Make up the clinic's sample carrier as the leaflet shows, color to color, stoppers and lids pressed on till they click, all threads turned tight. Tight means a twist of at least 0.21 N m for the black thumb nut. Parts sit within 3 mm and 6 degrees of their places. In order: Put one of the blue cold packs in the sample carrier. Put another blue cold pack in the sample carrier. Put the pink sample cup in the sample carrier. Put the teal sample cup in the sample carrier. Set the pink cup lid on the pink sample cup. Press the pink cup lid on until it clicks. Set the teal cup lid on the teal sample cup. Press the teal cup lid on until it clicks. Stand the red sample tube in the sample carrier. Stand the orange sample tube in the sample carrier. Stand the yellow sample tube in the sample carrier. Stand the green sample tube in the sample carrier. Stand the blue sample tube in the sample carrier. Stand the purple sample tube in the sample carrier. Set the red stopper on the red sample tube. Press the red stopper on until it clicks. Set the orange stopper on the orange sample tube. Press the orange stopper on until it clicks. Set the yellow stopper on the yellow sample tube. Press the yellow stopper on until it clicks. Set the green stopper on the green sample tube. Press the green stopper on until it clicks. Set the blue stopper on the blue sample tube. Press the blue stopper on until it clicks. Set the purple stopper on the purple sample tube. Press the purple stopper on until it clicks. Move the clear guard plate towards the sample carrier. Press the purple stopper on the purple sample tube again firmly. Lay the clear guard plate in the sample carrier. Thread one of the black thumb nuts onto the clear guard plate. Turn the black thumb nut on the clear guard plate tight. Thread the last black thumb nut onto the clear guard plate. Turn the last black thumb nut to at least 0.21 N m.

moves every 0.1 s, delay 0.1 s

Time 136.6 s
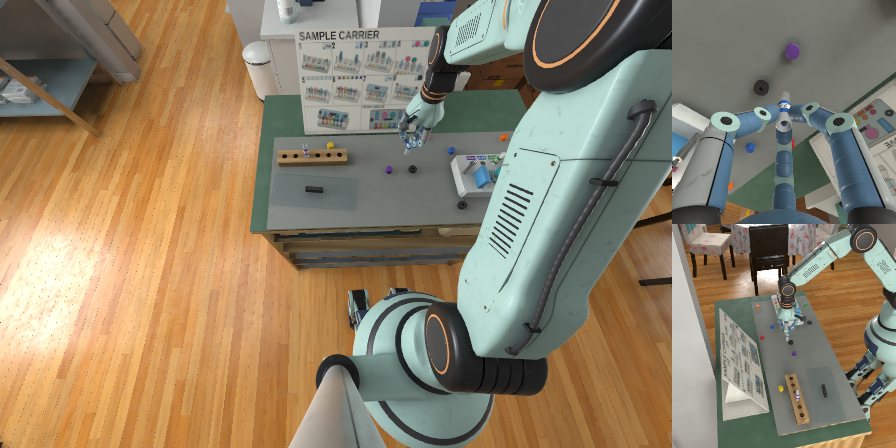C569 R563635368499600500477500597010t500486646i512507646m489506646e557524297

R553500496i492494496m508494496
R553500496
R553500496
R552500496
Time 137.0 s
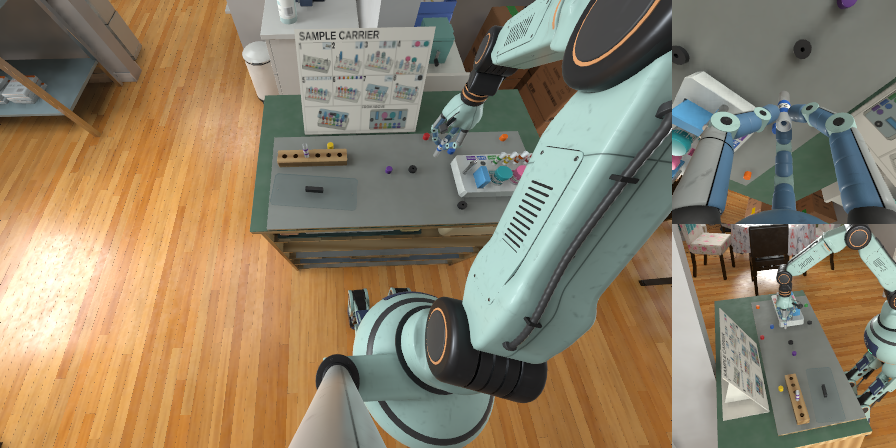C569 R587635366499600500477500597010t500486646i512507646m489506647e567526297

R553500495
R552500495
R548501496
R543501497
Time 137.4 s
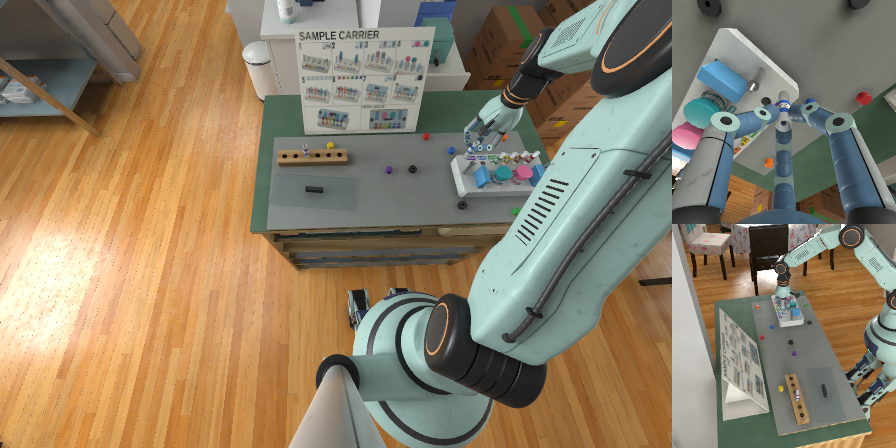C569 R610635364499600500477500597010t500486646i512507646m489506647e577529298

R532504498
R522506499
R511505499
hold
